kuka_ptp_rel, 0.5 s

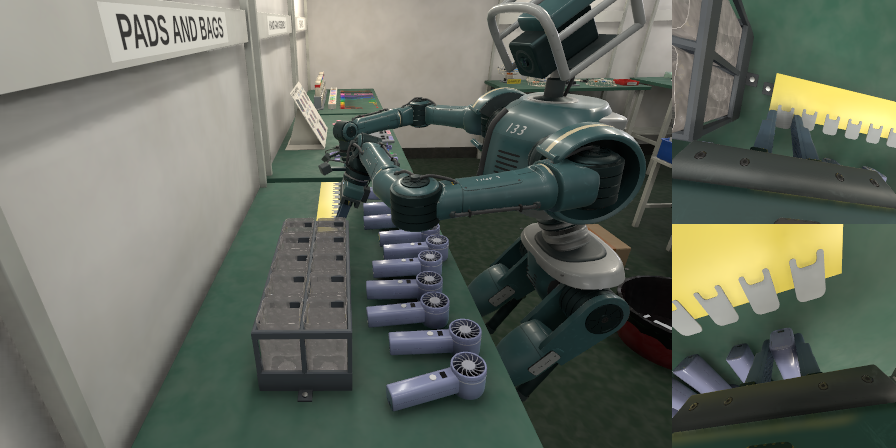R joints 80 60 -85 95 93 -97 38, 431 -331 846, -22 1 -98, -6 -100 0, 29. L joints 84 9 -86 90 64 -90 80, 497 -37 885, 34 0 -94, 0 -100 0, 22. Torso joints 320. Base. Camera 483 903 1351, 2 -89 -45, -100 -1 -2

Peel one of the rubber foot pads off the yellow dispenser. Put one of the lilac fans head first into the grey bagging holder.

R: PTP_REL {A1 10.13, A2 3.04, A3 4.28, A4 16.91, A5 -3.00, A6 1.80, A7 12.97}
R: GRIP(20.0)
L: PTP_REL {A1 5.68, A2 2.07, A3 5.26, A4 0.46, A5 7.20, A6 -3.76, A7 -9.07}
L: GRIP(15.7)
